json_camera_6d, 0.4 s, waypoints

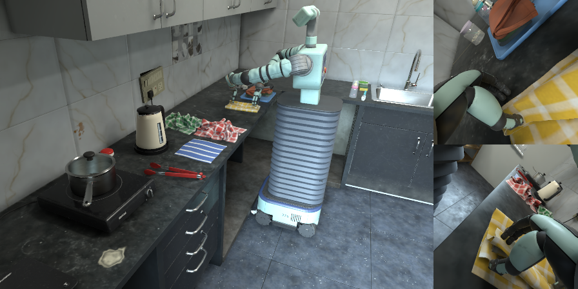R 283 -287 2254, -7 94 34, -51 26 -82, 39, tips 12 14 104, 18 65 105, 3 65 105. L 127 -324 2327, -5 92 39, -21 37 -90, 38, tips 13 -14 105, 18 -65 105, 3 -65 105. Base. Camera 1597, 2 -89 -45
{"right": {"position": [0.283, -0.287, 2.254], "rotation": [0.860, 0.228, -0.457, -0.506, 0.257, -0.824], "gripper": 0.039, "thumb": [0.012, 0.014, 0.104], "index": [0.018, 0.065, 0.105], "middle": [0.003, 0.065, 0.105]}, "left": {"position": [0.127, -0.324, 2.327], "rotation": [0.977, 0.126, -0.174, -0.209, 0.375, -0.903], "gripper": 0.038, "thumb": [0.013, -0.014, 0.105], "index": [0.018, -0.065, 0.105], "middle": [0.003, -0.065, 0.105]}, "base": [0.000, 0.000, 0.000]}

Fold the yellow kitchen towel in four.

{"right": {"position": [0.302, -0.307, 2.285], "rotation": [0.856, 0.236, -0.460, -0.515, 0.315, -0.797], "gripper": 0.039, "thumb": [0.012, 0.013, 0.104], "index": [0.018, 0.065, 0.105], "middle": [0.003, 0.065, 0.105]}, "left": {"position": [0.138, -0.347, 2.359], "rotation": [0.986, 0.099, -0.132, -0.162, 0.437, -0.885], "gripper": 0.040, "thumb": [0.013, -0.013, 0.105], "index": [0.018, -0.066, 0.105], "middle": [0.004, -0.065, 0.105]}, "base": [0.000, 0.000, 0.000]}
